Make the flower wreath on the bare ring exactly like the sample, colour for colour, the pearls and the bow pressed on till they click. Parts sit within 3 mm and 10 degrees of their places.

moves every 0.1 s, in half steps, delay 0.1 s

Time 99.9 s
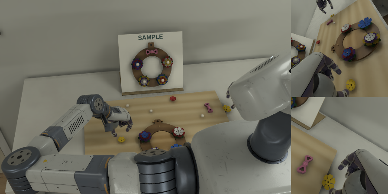C545 R601736481483599499484498599030t515516625i515578625m507543574r490540566l479539559e679661414 L483734432500600500414500448023t515480625i515426625m507457574r490460566l478461560e430670349

hold
hold
R497514499
R494526499
R492536498
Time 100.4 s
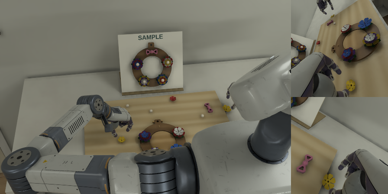C545 R601739481483599499484499599030t515516625i515578625m507543574r490540566l479539559e679662414 L483734432500600500414500448023t515480625i515426625m507457574r490460566l478461560e430670349

R493538500
R494536499
R496528501
R494518499
R497512499
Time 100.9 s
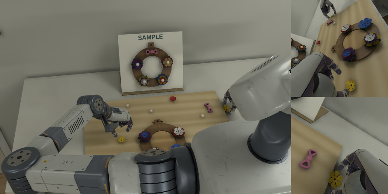C545 R600747480483599499484499599030t515516625i515578625m507543574r490540566l479539559e676667415 L483734432500600500414500448023t515480625i515426625m507457574r490460566l478461560e430670349

R500506500
hold
hold
Rt500504500i500495500
hold
Rt500504500i500495500
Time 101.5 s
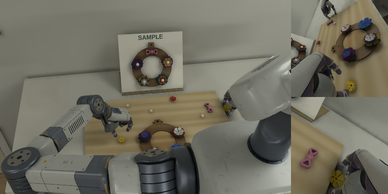C545 R600747480483599499484499599026t515518625i515574625m507543574r490540566l479539559e676667415 L483734432500600500414500448023t515480625i515426625m507457574r490460566l478461560e430670349

Rt500505500i500496500
Rt500505500i500496500
Rt500505500i500496500
Rt500505499i500496500
Rt500506499i500496500
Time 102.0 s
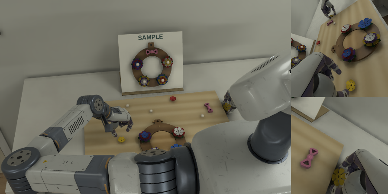C545 R600747480483599499484499599017t515524625i515569625m507543574r490540566l479539559e676667415 L483734432500600500414500448023t515480625i515426625m507457574r490460566l478461560e430670349

Rt500502500i500499500
Rr500500499l500500499
Rt500501500i500499500m500500499
Rt500505500i500495500m500500501r500500501l500500501
Rr500500501l500500501
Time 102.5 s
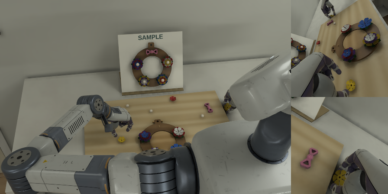C545 R600747481483599499484499599012t515528624i515566625m507543573r490540565l479539559e676667415 L483734432500600500414500448023t515480625i515426625m507457574r490460566l478461560e430670349

Rt500505500i500495500
Rt500505500i500495500
Rt500500499i500499500
Rt500500499
Rt500500499
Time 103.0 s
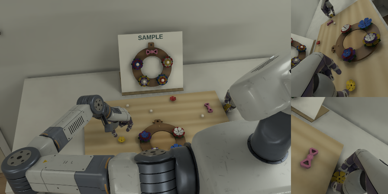C545 R600747480483599499484499599007t515531624i515562626m507543575r490540566l478539560e676667415 L483734432500600500414500448023t515480625i515426625m507457574r490460566l478461560e430670349

Rt500499501i500502500
Rt500497501i500504500
Rt500493500i500507500
Rt500485500i499514500
hold
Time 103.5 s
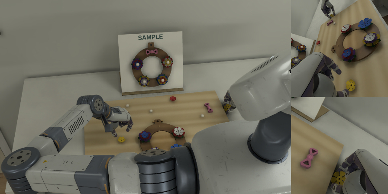C545 R600747480483599499484499599019t515523625i515571626m507543575r490540566l478539560e676667415 L483734432500600500414500448023t515480625i515426625m507457574r490460566l478461560e430670349

Rt500492500i500507500
hold
hold
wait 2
R500498500
R503488501t500501500
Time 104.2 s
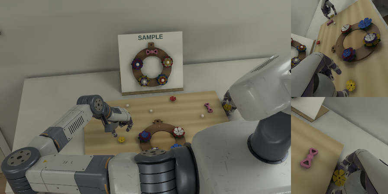C545 R600747480483599499484499599030t515515625i515578626m507543575r490540566l478539560e676667415 L483734432500600500414500448023t515480625i515426625m507457574r490460566l478461560e430670349

R504476499
R506464501
R507458500
R507460500
R506466501
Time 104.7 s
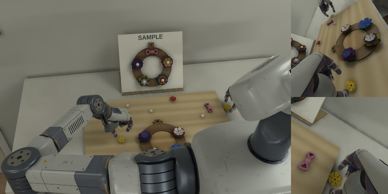C545 R601740481483599499484498599029t515516625i515578626m507543575r490540566l478539560e679663414 L483734432500600500414500448023t515480625i515426625m507457574r490460566l478461560e430670349

hold
hold
R500500500
hold
hold
R497500502500504493500
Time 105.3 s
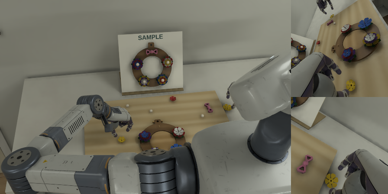C545 R601736481483599499484499599029t515516625i515578626m507543575r490540566l478539560e679662414 L483734432500600500414500448023t515480625i515426625m507457574r490460566l478461560e430670349

R495498506501508484500
R491496508501510477500
R493496507503510476500
R495498506502508482500
hold
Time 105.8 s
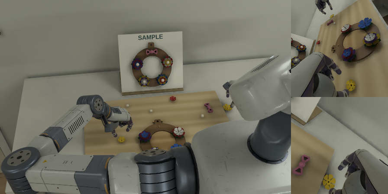C545 R600736482499600501491499600029t515516625i515578626m507543575r490540566l478539560e673662419 L483734432500600500414500448023t515480625i515426625m507457574r490460566l478461560e430670349

hold
hold
hold
R497512499
R497526499
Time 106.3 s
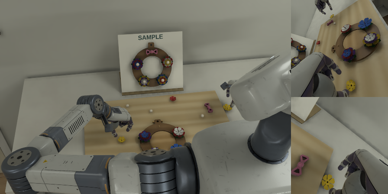C545 R601737482500600501492499600029t515516625i515578626m507543575r490540566l478539560e673662420 L483734432500600500414500448023t515480625i515426625m507457574r490460566l478461560e430670349

R500538500
R501540502
R502534499
R500526500
R500518500
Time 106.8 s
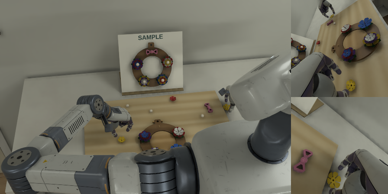C545 R601745482500600501492500600029t515516625i515578626m507543575r490540566l478539560e671666420 L483734432500600500414500448023t515480625i515426625m507457574r490460566l478461560e430670349

R500512500
R500506500
hold
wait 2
Rt500505500i500494500
hold
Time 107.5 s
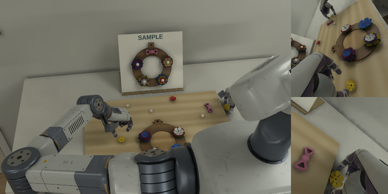C545 R601747482500600501492499600029t515516625i515577626m507543575r490540566l478539560e670667420 L483734432500600500414500448023t515480625i515426625m507457574r490460566l478461560e430670349

Rt500505500i500494500
Rt500501499i500497499
Rt500503499i500496499m500500498r500501499l501500499
Rm500500497r500501498l501500498
Rt500504500r500500497
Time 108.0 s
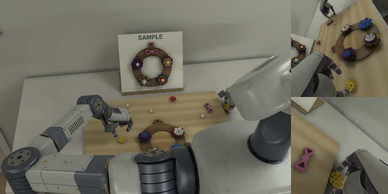C545 R601747482500600501492499600023t515519624i515572625m507543574r490540566l479539559e670667420 L483734432500600500414500448023t515480625i515426625m507457574r490460566l478461560e430670349

Rm500500498r500500498l500500498
hold
hold
R500478500500498500500 L500512500
R495456496500496500500 L500526500
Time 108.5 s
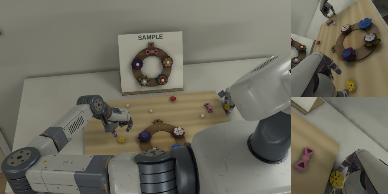C545 R601747482500600501492499600023t515519625i515572625m507543571r490540563l479539557e671667420 L483734432500600500414500448023t515480625i515426625m507457574r490460566l478461560e430670349

R480438482500492500500 L499538498
R463440460500486500500 L499538498
R443448442500484500500e494478509 L502534499
R432464430499484498500 L500528500
R423474424497484499500 L500520500
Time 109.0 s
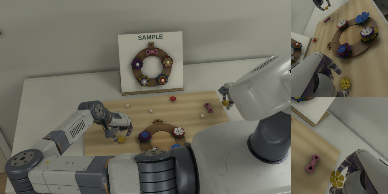C545 R592733474500600501482499598023t515519625i515572625m507543571r490540563l479539557e671661421 L483743432500600500414500448023t515480625i515426625m507457574r490460566l478461560e431674350

R425482423498484501500 L500514500
R422486423500484500500
R424490422500482500500 L500502500
R422494423498484501500
R422498423498484501500
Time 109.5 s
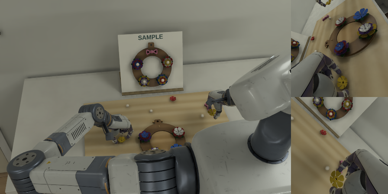C545 R572729454500600501468499595023t515519625i515572625m507543571r490540563l479539557e661664427 L483745432500600500414500448023t515480625i515426625m507457574r490460566l478461560e431674350

R422500423500484500500
R424502422499482498500
R422502420500482500500
R421506421498484501500
R425510423498484501500
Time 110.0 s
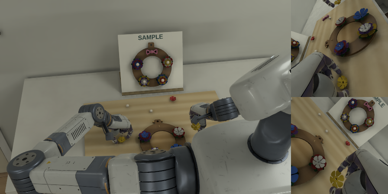C545 R553729434500600501454499589023t515519625i515572625m507543571r490540563l479539557e643670433 L483745432500600500414500448023t515480625i515426625m507457574r490460566l478461560e431674350

R428512428500484500500
R443516442500486500500
R459518458500488500500
R481510479500492500500
hold
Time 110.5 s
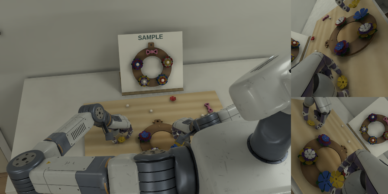C545 R538733419500600500444500583023t515519625i515572625m507543571r490540563l479539557e628675434 L483745432500600500414500448023t515480625i515426625m507457574r490460566l478461560e431674350

hold
hold
hold
R498508501497500499500 Lt500494500i500504500
R499514503497498499500
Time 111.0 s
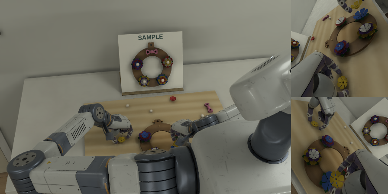C545 R538733419500600500443500582023t515519625i515572625m507543571r490540563l479539557e628675434 L483745432500600500414500448023t515480625i515426625m507457574r490460566l478461560e431674350

R499516503 Lt500494500i500504500
R500516500 Lt500495500i500504500
R500516500 Lt500495500i500504500
R500516500 Lt500495500i500505500
R500516500 Lt500498499i500503499r500500499l501500499
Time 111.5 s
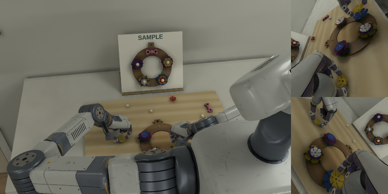C545 R538737419500600499442501582023t515519625i515572625m507543571r490540563l479539557e628677433 L483745432500600500414500448013t515472625i515431626m507457574r490460566l478461560e431674350

R500518500 Lm500500498r500500498l501500498
hold
Lt500497499m500500497r500499498l500499498
R500500500
hold
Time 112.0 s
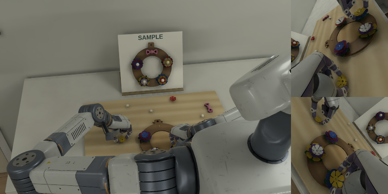C545 R538739419500600499442501582023t515519625i515572625m507543571r490540563l479539557e628678433 L483745432500600500414500448013t515472624i515432625m507457571r490459563l479460557e431674350

hold
Rt500502500i500498500
Rt500499500i500499500
Rt500498500i500502500
Rt500496500i500504500
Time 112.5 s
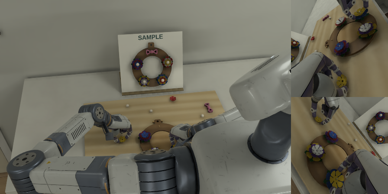C545 R538739419500600499442501582024t515518625i515573625m507543571r490540563l479539557e628678433 L483745432500600500414500448013t515472624i515432625m507457570r490459563l479460557e431674350

hold
Rt500499500i500503500m500500501r500500501l500500501
Rm500500502r500500502l500500502
Rm500500503
R500490500r500500502 L500488500500498500500
R501470502l500500501 L500466500500494500500
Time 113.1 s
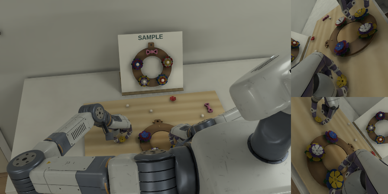C545 R538739419500600499443501582029t515516625i515577625m507543573r490540565l479539559e628677433 L483745432500600500414500448013t515472624i515432625m507457570r490459563l479460557e431674350

R511460519500498500500 L517446503500486500500
R530466547500496500500 L545438505500478500500
R547478572500496500500 L576444511500472500500
R558486587500496500500 L598456515500468500500
R560492590500496500500 L609474517500468500500
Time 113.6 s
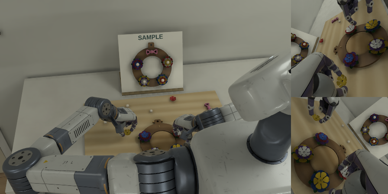C545 R544732430500600499441501581029t515516625i515577625m507543574r490540566l478539560e640668434 L493732434500600500424500435013t515472624i515432625m507457570r490459563l479460557e431672352

R560496590500496500500 L613484516500466500500
R558498591 L612492517500466500500
R560500590501496502500 L612496517500468500500
R560504590501496502500 L613502516500468500500e568560577
R558508587501496502500 L611508516500468500500e579560575
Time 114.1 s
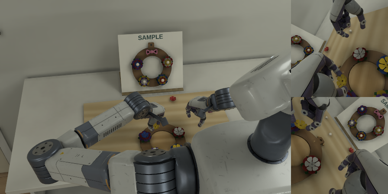C545 R560731453500600499438501578029t515516625i515577625m507543574r490540566l478539560e657661429 L522729438500600500445500416013t515472624i515432625m507457570r490459563l479460557e444686370

R550510575 L597514513502468499500e581556563
R538516559500498500500 L573520510500472500500
R522514536502498499500 L543518506500480500500
R509508516502498499500 L518510502500490500500
hold
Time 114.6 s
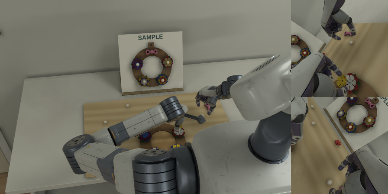C545 R570734468500600500436500577029t515516625i515577625m507543574r490540566l478539560e661659428 L541733441500600500466500406013t515472624i515432625m507457570r490459563l479460557e459696380

hold
hold
R502512499t500506500i500495500 L499506498500498500500
R502526499 L499514498500496500500
R501536497t500506500i500495500 L499518498
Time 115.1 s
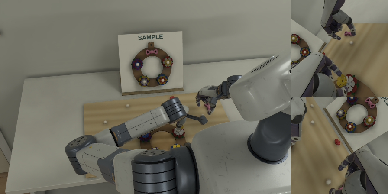C545 R570736468500600500436500577025t515519625i515575625m507543574r490540566l478539560e661660428 L541734440500600500467500405013t515472624i515432625m507457570r490459563l479460557e459697380

R499538498t500505500i500494500 L500516500
R500534500t500502500i500497500 L500516500
R500528500t500503499i500496499m499500499r500500499l500500499 L500514500
R500520500t500501500i500499500m499500500r499500500l501500500 L502510499
R500512500t500503499i500497499m500500499r500500499l501500499
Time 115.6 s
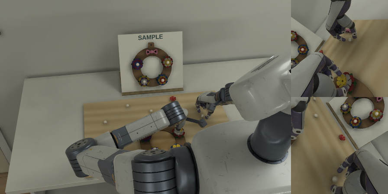C545 R570744468500600500436500577016t515525624i515568625m506543574r490540566l478539559e660665427 L541738440500600500468500405013t515472624i515432625m507457570r490459563l479460557e459698378

R500506500i500498500m500500498r500500498l500500499 L500502500
Ri500498500l500500498
Rm500500498r500500498
Rt500501500i500499500l500501499
Rt500499501i500501500m500500502r500500502l500500502
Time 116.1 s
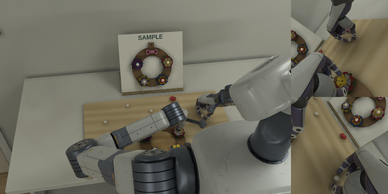C545 R570745468500600500436500577012t515528624i515566625m506543571r490540563l478540557e659665427 L541738440500600500468500405013t515472624i515432625m507457570r490459563l479460557e459699378

Rt500503501i500496500m500500503r500500503 Lt500499500i500501500
Lt500501500i500501500
Rt500505500 Lt500502500i500498500
Rt500506499i500496500 Lt500504500i500496500
Rt500506499i500496500
Rt500505500i500496500 Lt500504500i500499500m500500501r500500501l500500501
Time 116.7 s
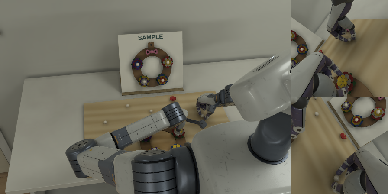C545 R570745467500600500436500577005t515532624i515561625m506543574r490540566l478539559e659665427 L541738440500600500468500405018t515475624i515429625m507457570r490459563l479460557e459699378

Ri501495500 Li500499500m500500503r500500502
Rt500501499i500497499 Ll500500502
Rt501504498i501494498m500500498r500500498l501500498
Ri501495498m500500497r500500497 Lm500500501r500501501
Rt501506499i501494499m500500497l501500497 Ll500501501
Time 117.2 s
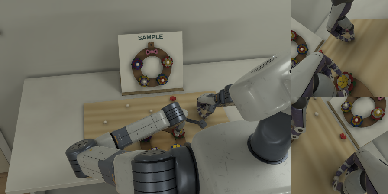C545 R570745468500600500436500577002t515534624i516559625m506543573r490540565l479539558e659665427 L541738440500600500468500405021t515478624i515427625m507457573r490459565l479460559e459699378

Rt500506499i501495499m500500497r500500497
Rm500500497r500500497l500500498
Rm500500497l500501498
hold
R500498500m500501498r500501498l500501499 L500498500
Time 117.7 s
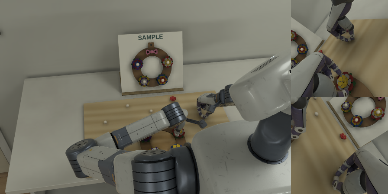C545 R570745468500600500436500577001t515535624i516558626m507544568r490540561l479540555e660665427 L541738440500600500468500405021t515478624i515427625m507457574r490460566l478461560e459699378

R500482500 L497482502
R496462498 L490466507
R485442489 L467466523
R472434473e492468510 L442476543
R452444455e479478515 L424488555500502500500
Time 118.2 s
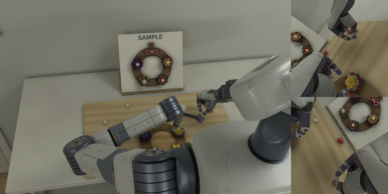C545 R567735465500600500436500577002t515535624i516558626m507545567r491541559l479540554e660661428 L535733444500600500468500405021t515478624i515427625m507457574r490460566l478461560e456694379

R435460441e460492520 L414490562
R425478430e447508522 L412496563
R424488429500498500500e436512523 L414496565
R426502432 L417498563
R431512436 L417500563500502500500
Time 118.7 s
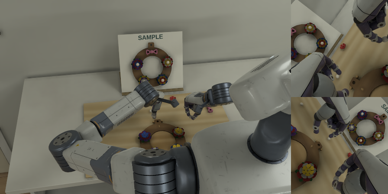C545 R549729449500600500435500576002t515535624i516558626m507545567r491541559l479540554e647662433 L513731460500600500467500406021t515478624i515427625m507457574r490460566l478461560e448686377

R445520448 L414502562
R462522463 L412504563
R482516481 L417506560
L423508558
L438512548
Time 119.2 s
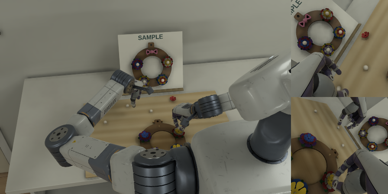C545 R541733440500600500435500576002t515535624i516558626m507545567r491541559l479540554e638667435 L492732476500600500466500406021t515478624i515427625m507457574r490460566l478461560e448682379

L455516534501502502500
L477512516
hold
R500500500
L502500499
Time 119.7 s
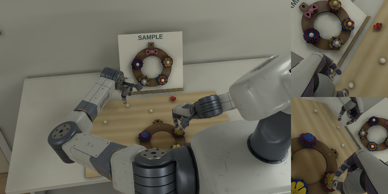C545 R541733440500600500435500576002t515535624i516558626m507545567r491541559l479540554e638667435 L486735480499600500465500406021t515478624i515427625m507457574r490460566l478461560e449682381

hold
hold
R499506503 L500512500t501495500i500504500
R499510503 L500526500
R499514503 L500538500t500496500i500504500
R500514500 L500540500t500498500i500503500e504508499
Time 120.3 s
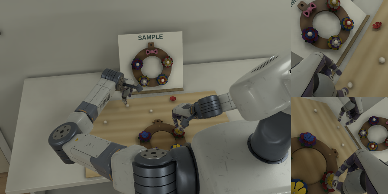C545 R541735441500600500435500576002t515535624i516558626m507545567r491541559l479540554e638667435 L486738480499600500466500406016t515474624i515430625m507457574r490460566l478461560e450684381

R500514500t501505498r499501499l500500499 L500536500t500496499i500505499m500500498r500500498l501500498
R500510500 L500526500t500499500i500502500m499500500r499500500l501500500
R500506500 L502518499t500501500i499500500
L500514500r500500501l500500501
Li500499500m500499501
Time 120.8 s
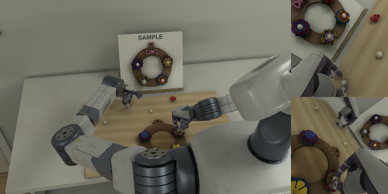C545 R541737441500600500435500576000t516536623i516557625m507545567r490542559l478540553e637669434 L486745480499600500465500406012t515473624i515433625m506457573r490460566l479461559e451686381

L500502500
hold
hold
hold
Rt500502500i500498500 Lt500496500i500504500
Rt500499500i500499500
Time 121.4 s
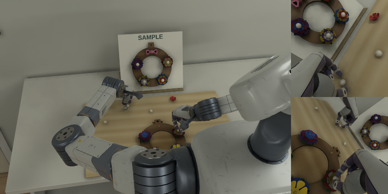C545 R541737441500600500435500576000t516536623i516557625m507545567r490542559l478540553e637669434 L486746480499600500465500406014t515473624i515432625m506456574r490460566l479461560e451686381

Rt500498500i500502500 Lt500496500i500504500
Rt500496500i500504500 Lt500497500i500504500
Lt500497500i500504500
Rt500498500i499504500 Lt500497500i500505500
Ri499503500m500500502r500500502l500500502 Lt500497500i501505500
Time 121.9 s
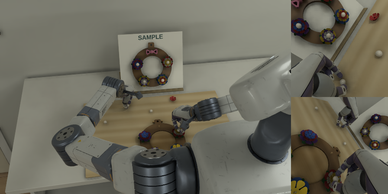C545 R541737441500600500435500576006t515532624i516560626m507545566r490542559l478540553e637669434 L486746480499600500465500406005t515467624i516438626m506456574r490460566l479461560e451686381

Ri499503500 Lt500497500i501505500
Rm500500502r500499504l501499503 Lt500501500i500502499
Rt500499501m500500502r500498503l501498503 Lt500496499i500505498m500500499r500500499l500500499
R500496500m500500502r500498503l501499503 Lt500495498i500505498m500500497r500500497l500500497
R500490500t500499501m500500502r500500502 Lt501493498
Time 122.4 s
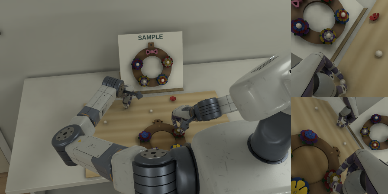C545 R541737441500600500435500576008t515531624i515564626m507544569r490540563l479539557e637669434 L486746480499600500465500406003t515467624i516442625m506456574r490460565l479461559e451686381

R500486500m500500502r500500502l500500502 Lm500500497r500500497l501499497
R500484500m499500502r500500502 Lt501495499m500500497r500500497
R500488500m499500502 Lm500500497r500499498l500499498
Rm500500502 Lm500500497r500499498l500499498
hold
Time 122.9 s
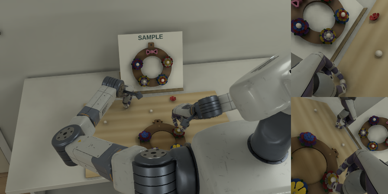C545 R541734441500600500435500576009t515530625i515564626m506544572r490540566l478539560e638667435 L486746480499600500465500406002t515466624i516442625m506456569r490460561l479460555e451686381

hold
Rt500506500i501495500m500499501 Lm500500498r499499499
hold
Rt499506500i500494500
Rt500506500i500495500
Rt500506500i500494500
